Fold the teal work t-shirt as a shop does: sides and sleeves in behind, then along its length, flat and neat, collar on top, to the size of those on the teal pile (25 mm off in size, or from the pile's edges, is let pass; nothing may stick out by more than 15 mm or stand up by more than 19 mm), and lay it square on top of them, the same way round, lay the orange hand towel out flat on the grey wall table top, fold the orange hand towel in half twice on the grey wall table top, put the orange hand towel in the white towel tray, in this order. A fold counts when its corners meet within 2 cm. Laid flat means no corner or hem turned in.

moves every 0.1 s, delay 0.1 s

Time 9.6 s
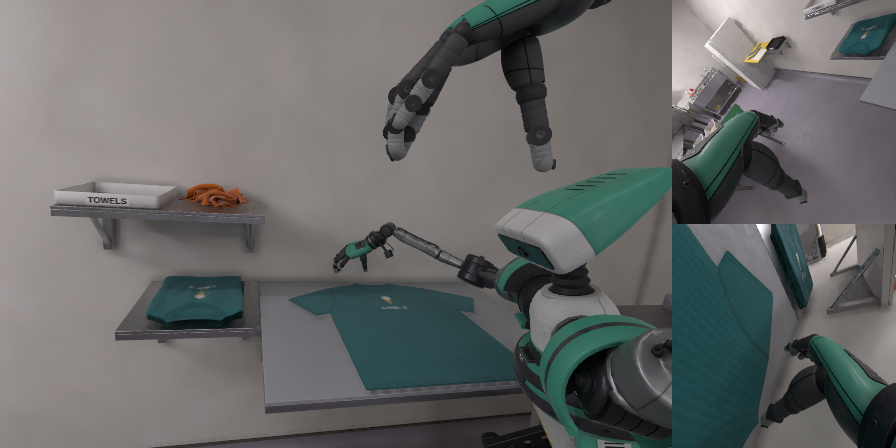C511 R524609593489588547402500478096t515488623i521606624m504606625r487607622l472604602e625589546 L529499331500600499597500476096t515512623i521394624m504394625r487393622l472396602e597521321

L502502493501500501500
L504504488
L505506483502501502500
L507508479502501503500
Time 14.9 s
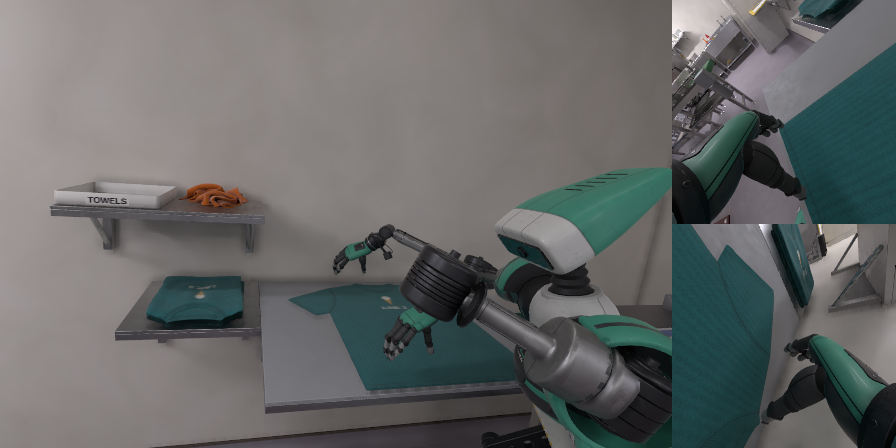C511 R524612595489588547402500478096t515491624i521603625m504603625r488603622l472602604e624590545 L554617456500600500597500522096t515509624i521397625m504397625r488397622l472399604e544549387

R497516511t500510500i500493499m500495500r500490500l500495502 L501514497t500490500i500507499m500505500r500510500l500506502
R497517511i500492499m500493500r500493500l501492503 L501514498i500508499m500507500r500507500l500505502
R497516511i500495500m500489500r500491500l501492503 L501514497i500505500m500511500r500510500l500506502
R498516511t500503498i500494500m500488500r500494500l500490502 L501513497t500497498i500506500m500512500l499504500
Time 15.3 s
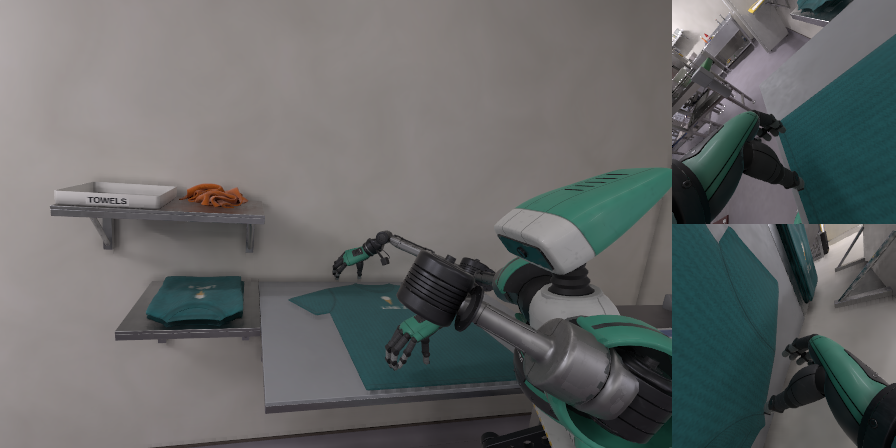C511 R522619600490588547402500478075t515503626i521591625m504595625r488592622l472594607e621592544 L555622454500600500597500522075t515497626i521409625m504405625r488408622l473410609e543551388

R498514510t500508499i500494500m500489500r500495500 L501512497t500492499i500506500m500511500l499503500
R498512508t500510500i500495500m500495500r500495500 L501511498500500499500t500490500i500505500m500505500r500505500l499500499
R499509505t500505500i500495500m500495500r500495500l500498500 L501508499t500495500i500505500m500505500r500505500l499497498
R500505504t500501500i500499500m500499500r500495500 L501504499t500499500i500501500m500501500r500505500l499497498
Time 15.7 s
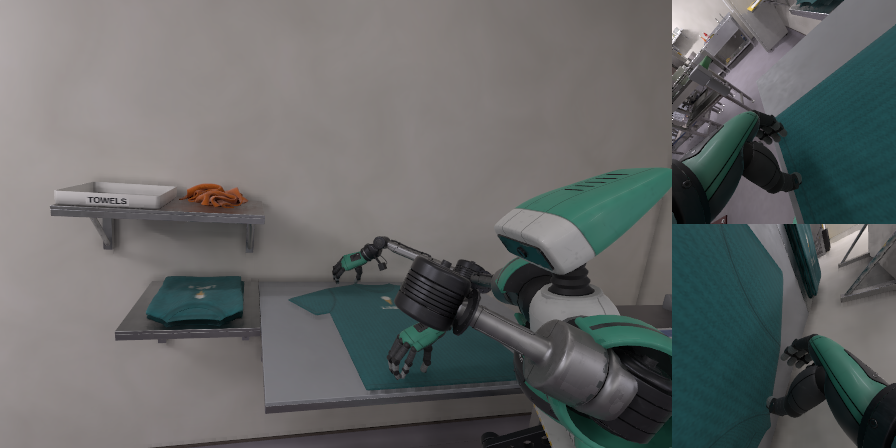C511 R521625604489588547402500478058t515510624i521584625m504582625r488586622l472584609e617594543 L555628453500600500597500522058t515490624i521416625m504418625r488415622l473418611e543554388

R500502502t500507500i500495500m500497500r500496500 L501501499t500493500i500505500m500503500r500503500l499500498
Rt500501500i500498500m500499500r500498500l500499500 Lt500499500i500502500m500501500r500502500l499495498
Rt500505500i500497500m500498500r500499500 L500500500t500495500i500503500m500502500l500500498
Rt500499500m500499500 Lt500501500m500501500l500501499
